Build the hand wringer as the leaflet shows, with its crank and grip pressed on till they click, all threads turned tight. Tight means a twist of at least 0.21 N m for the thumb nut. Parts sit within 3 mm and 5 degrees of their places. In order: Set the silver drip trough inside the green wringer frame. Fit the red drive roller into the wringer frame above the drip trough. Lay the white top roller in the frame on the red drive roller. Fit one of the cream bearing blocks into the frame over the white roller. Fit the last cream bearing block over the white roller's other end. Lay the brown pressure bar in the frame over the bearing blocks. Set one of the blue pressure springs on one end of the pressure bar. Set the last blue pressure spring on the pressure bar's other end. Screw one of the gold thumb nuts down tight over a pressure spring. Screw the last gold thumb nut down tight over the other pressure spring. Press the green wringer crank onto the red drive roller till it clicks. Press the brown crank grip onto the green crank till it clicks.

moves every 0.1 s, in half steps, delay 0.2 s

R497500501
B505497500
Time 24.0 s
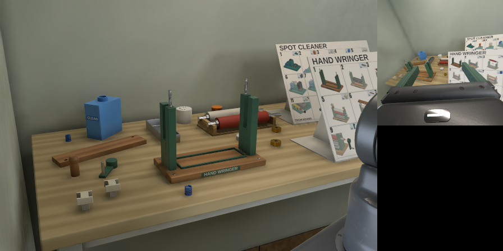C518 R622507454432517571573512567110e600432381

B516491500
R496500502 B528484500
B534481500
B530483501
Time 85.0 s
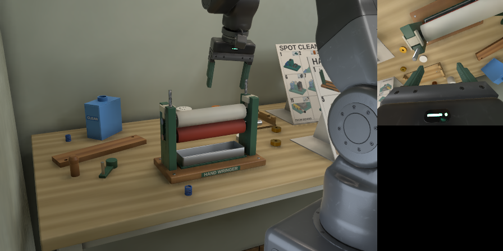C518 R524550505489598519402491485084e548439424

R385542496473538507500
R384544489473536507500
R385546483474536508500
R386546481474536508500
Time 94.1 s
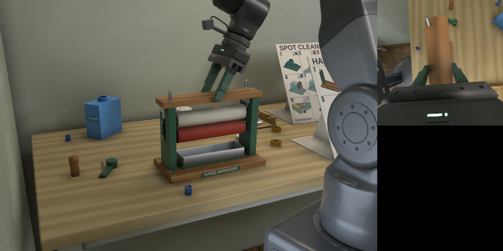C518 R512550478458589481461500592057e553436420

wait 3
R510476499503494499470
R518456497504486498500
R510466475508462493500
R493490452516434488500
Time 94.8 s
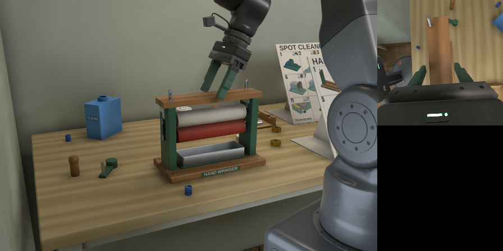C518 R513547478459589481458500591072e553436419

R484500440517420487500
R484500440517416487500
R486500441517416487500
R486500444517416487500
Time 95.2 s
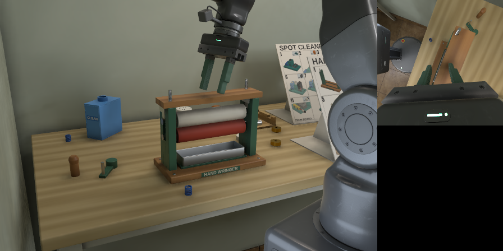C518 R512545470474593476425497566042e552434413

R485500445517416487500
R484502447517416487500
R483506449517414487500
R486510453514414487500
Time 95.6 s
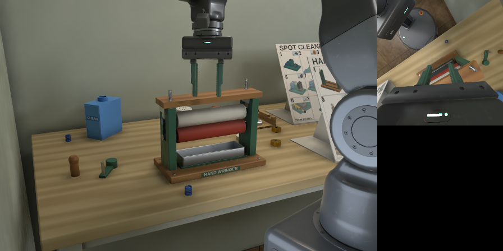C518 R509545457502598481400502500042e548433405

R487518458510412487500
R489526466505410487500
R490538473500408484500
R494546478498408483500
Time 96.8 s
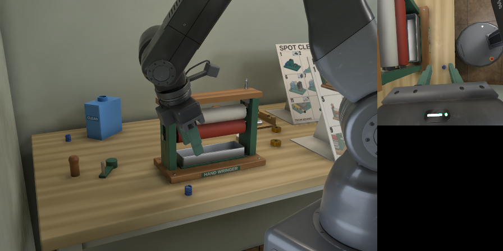C518 R501570439526592529552512415042e527438395

R493550489495430488500
R497548494498448492500
R500536500498472496500
R502520501
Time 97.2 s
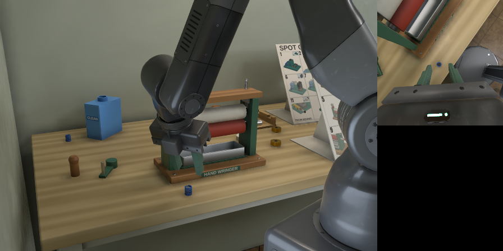C518 R499582436516591537591501458042e518442395

R502508501
R502502501
hold
hold
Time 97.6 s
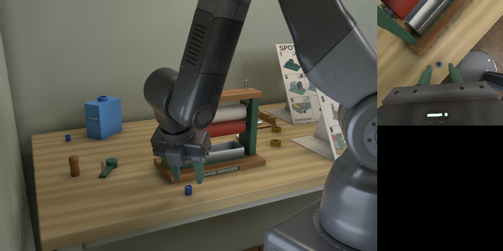C518 R499586436514591538594500465042e513446398

hold
hold
R502498501
R503498502
hold
R502500501
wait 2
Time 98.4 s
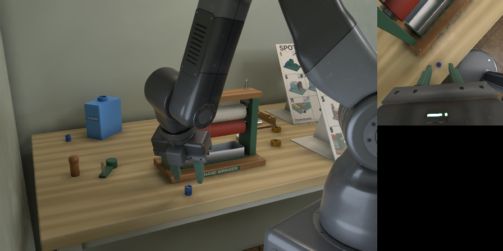C518 R499586436514592538594500465042e513446398

R501518505
R499536509
R501542510
R500534507500500500460
R501520505500500500460
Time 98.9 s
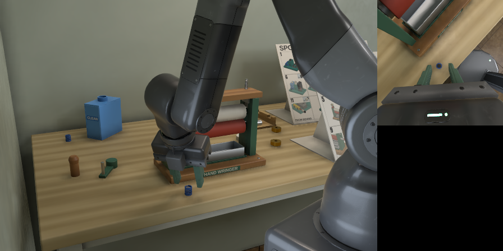C518 R499590438514591538594500465042e509449401

R501508503502498501460
hold
R503500499500500500466
hold
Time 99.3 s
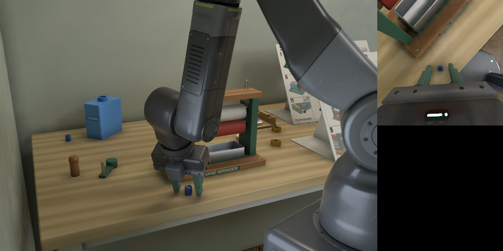C518 R498595439515591538594499465042e505453405

hold
hold
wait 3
R501474503500498500500
R499448506500492500500
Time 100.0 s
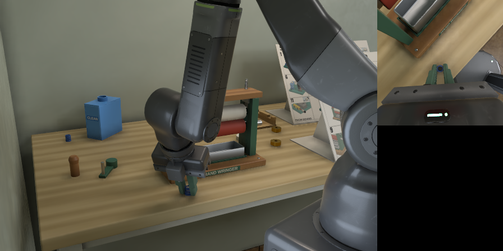C518 R499595439514591538594500466015e505453405

R496430511500482500500
R493422519500472500500
R489412528500462500500
R487402534500454500500
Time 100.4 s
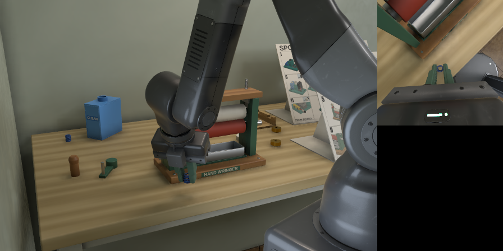C518 R498588440513591539595500470015e513446401

R487396534502450501500
R486394533502448501500
R483394534501448498500
R484398537501448498500
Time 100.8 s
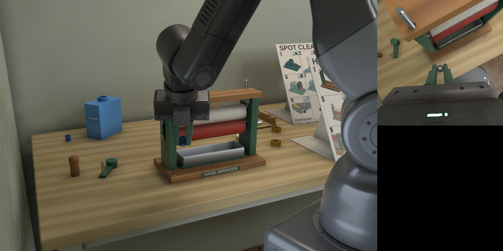C518 R495565447498591540600500504015e535434396

R483402538501448498500
R483412538501450498500
R483444541501458498500
R483476541502468501500
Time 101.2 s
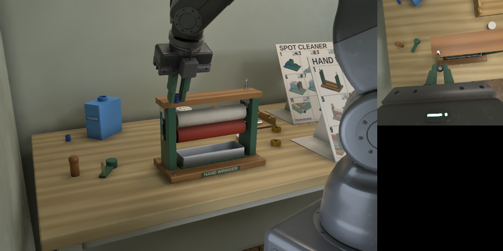C518 R491543455483591537591500541015e555429390

R489500528502482501500
R497510510
hold
R501502498
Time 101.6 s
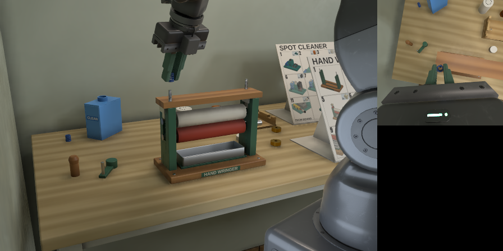C518 R488536463475591532579500562015e556429391

hold
hold
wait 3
R502510501
R500518500
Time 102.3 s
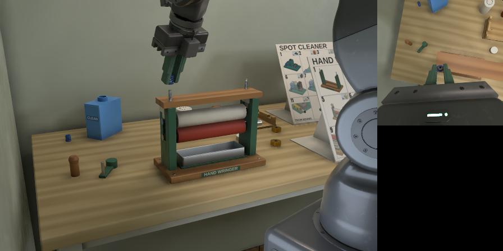C518 R488537463475591533579500562015e555429391

R500516500
R500510500
R503508499
R503508499
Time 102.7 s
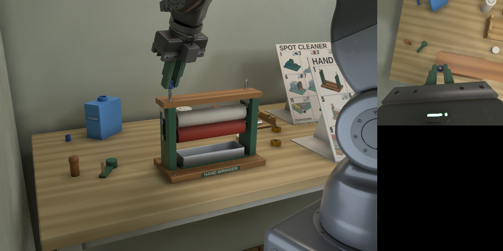C518 R487540463475591533578500562015e554429392

hold
hold
hold
R501518498
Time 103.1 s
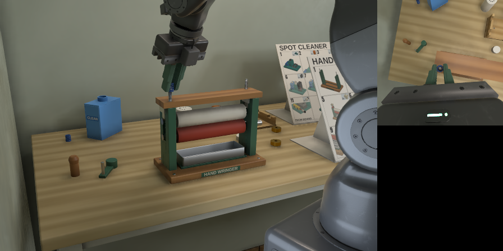C518 R488541463475591533579500562015e553430393

R501534498
R500528500
R502512501
R503502499
R501500498
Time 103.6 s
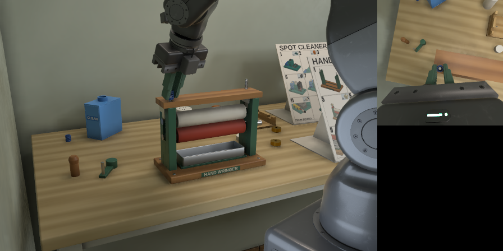C518 R488546463475591533579500562015e550430395

hold
hold
R502500501502500501515
hold
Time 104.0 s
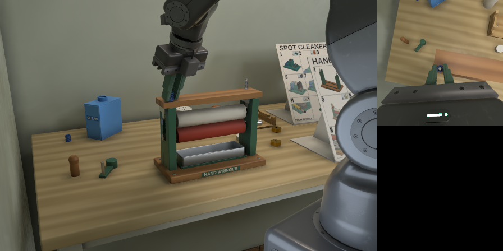C518 R488547463475591533579500562015e549431395

hold
R501498498
hold
hold
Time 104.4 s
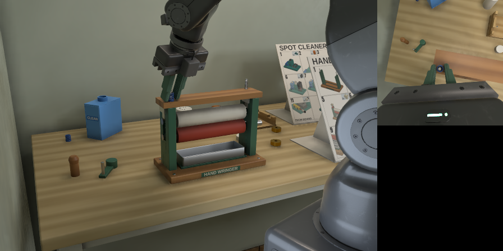C518 R488547463474591533579500562030e549431395

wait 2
R497478498500500500512
R487458502500502500500
R461464524502504501500
R432486546502506501500
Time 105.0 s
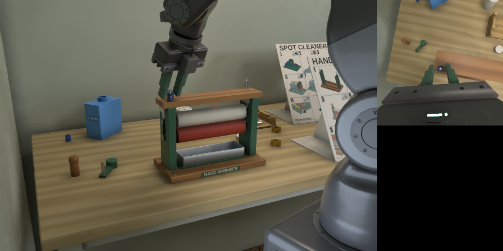C518 R487544463474591533579500562030e550430395

R416508558502506501500
R415518560502506501500
R418528559503506502500
R420534558503508502500
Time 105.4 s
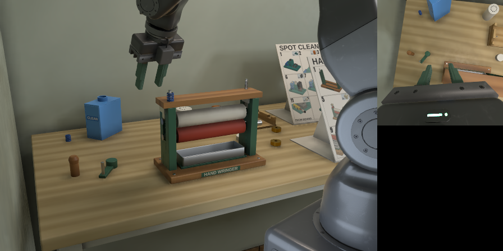C518 R472542473476590535581499558042e542433399

R422540555503508502500
R425544554502506504500
R425546554502506504500
R425548554503506502500
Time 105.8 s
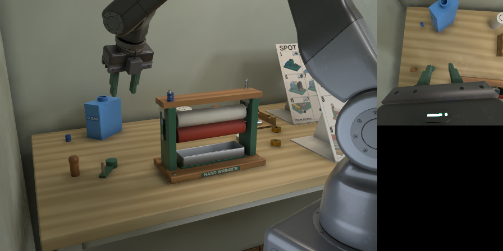C518 R457549484477590538584499554042e524442410

R426548552503506502500
R426548552502506504500
R428548553502506504500
R428548553503506502500
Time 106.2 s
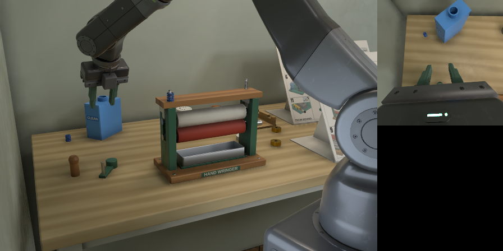C518 R438561497478589541587499550042e509456420

R425548554503508502500
R426548552503508502500
R429548551503506502500
R433546549502504504500
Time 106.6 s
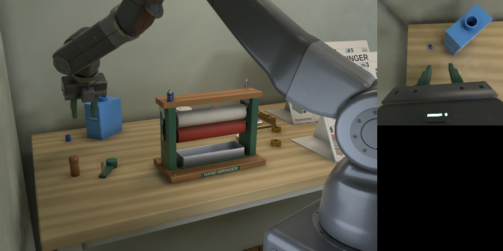C518 R421572509479588543589499545042e495474428

R447544541502504504500
R464538530
R483526518502502501500
R495516509
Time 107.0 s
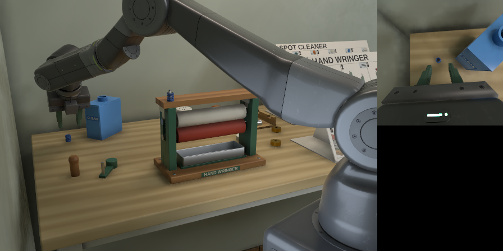C518 R408583519480587545591500541042e485496435

hold
R503500499
hold
hold
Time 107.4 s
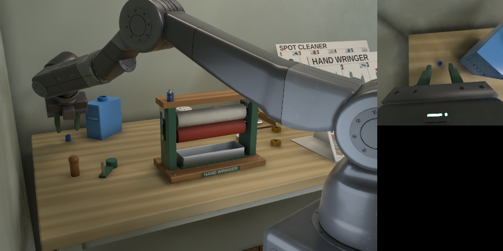C518 R406586521480587546591500541042e483503436

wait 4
R500516504
R496534511
R494540515
R496532511500500500460
R499518506500500500460
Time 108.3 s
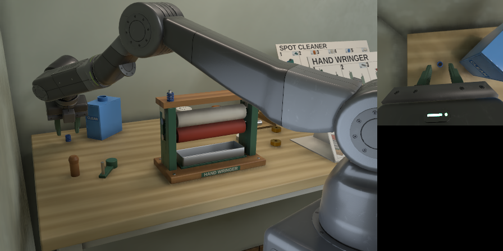C518 R406590522480587546591500541042e482507437

R502508504500500500460
hold
R503498499500500500461
hold
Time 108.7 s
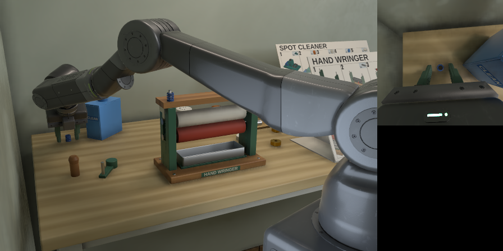C518 R405595524480587546591499541039e481514438

hold
hold
hold
R510474494
R520450489499502502500
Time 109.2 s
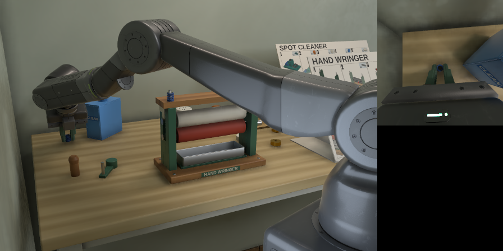C518 R405595524480587546591499541016e481514438

R543440477501506503500
R565450463500508500500
R580452454500510500500
R586454450498510499500
